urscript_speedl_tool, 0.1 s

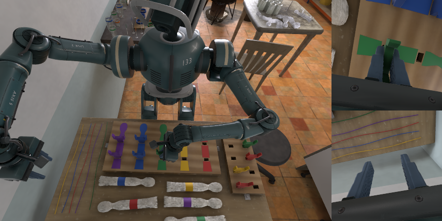R -382 550 146, 0 100 1, -2 1 -100, 46. L 1 711 250, -33 94 1, 2 -1 100, 11. Base. Camera 771, 2 83 56, 100 -2 0

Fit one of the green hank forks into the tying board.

speedl(in_tool([0.000, 0.000, 0.000, 0.00, 0.00, 0.00]), a=5) # right
rq_move(149) # right
speedl(in_tool([0.000, 0.000, 0.000, 0.00, 0.00, 0.00]), a=5) # left
rq_move(254) # left
set_base([0.000, 0.000, 0.00])
